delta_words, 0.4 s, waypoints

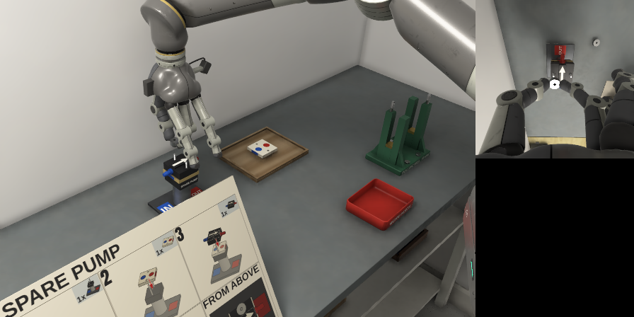R -122 619 969, 0 100 0, 66 0 -75, 17, tips 0 -21 176, 30 109 168, 0 19 177, -30 109 168. Base. Camera 803, 2 57 82, 100 -3 0

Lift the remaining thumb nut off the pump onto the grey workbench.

R right 8 up 13 near 41 cw 32 close 15t500503499i500502500m500495498r500501500 B500500500
